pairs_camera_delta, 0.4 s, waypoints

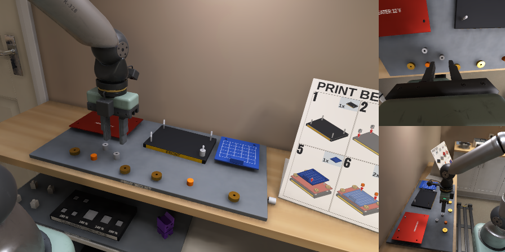R -189 28 623, -9 88 46, 96 20 -19, 34. Camera 1261, 9 -88 -46

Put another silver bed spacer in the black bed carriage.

position x=-4 y=+45 z=+25 rotation rx=+0.2 ry=+0.1 rz=-0.1
